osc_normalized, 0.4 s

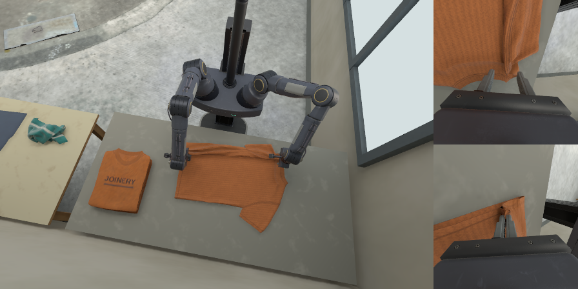R 446 -189 832, -58 -1 -82, -82 -1 58, 3. L 398 381 885, -28 0 -96, -96 0 28, 50. Base. Camera 865 26 2069, -38 -3 -92, -17 98 4

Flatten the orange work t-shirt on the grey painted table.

[0.000, 0.000, 0.000, 0.000, 0.000, 0.000, 0.98, -0.168, -0.145, 0.028, 0.007, -0.192, -0.002, 0.09, 0.000, 0.000, 0.000]
